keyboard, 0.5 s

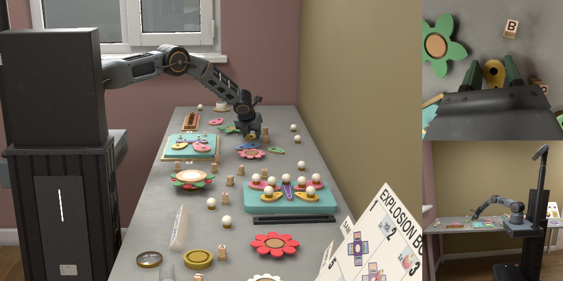R 150 590 1937, 23 80 55, 92 0 -38, 45. Base. Camera 612, -1 30 95, 100 2 0

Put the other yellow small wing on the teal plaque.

> a31 r68 s11 q8 x3
